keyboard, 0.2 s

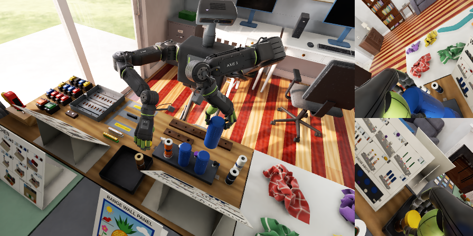R -100 698 492, 0 100 0, -18 0 -98, 31, tips 15 23 124, 21 69 125, 4 71 125, -12 63 122, -28 66 109. L 175 490 444, -1 100 0, -97 -1 24, 51, tips 15 -14 124, 21 -79 125, 4 -81 125, -13 -73 121, -27 -76 109. Base. Camera 891, 4 72 69, 100 -5 0

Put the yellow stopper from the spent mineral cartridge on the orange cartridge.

R> d38 r13 w17 q1 x15 thumb 0 -1 0 middle 1 1 1 L> x15
